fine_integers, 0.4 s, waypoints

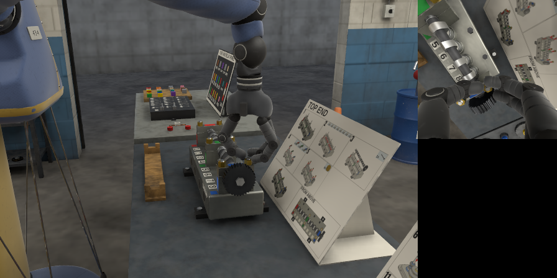R 753 -474 168, 1 0 -100, 87 -49 0, 8, tips 0 -18 160, 15 3 156, -15 22 161. Base. Camera 561 -1335 513, 10 94 -31, 99 -11 -2
75327,-47372,16838,27118,15820,92,766,0,-1781,15956,1517,254,15621,-1517,2216,16142,0,0,0

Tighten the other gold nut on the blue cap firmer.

75312,-47297,17478,27120,15820,93,2634,0,-2580,15857,1517,2245,15917,-1517,2338,15973,-7,6,-1
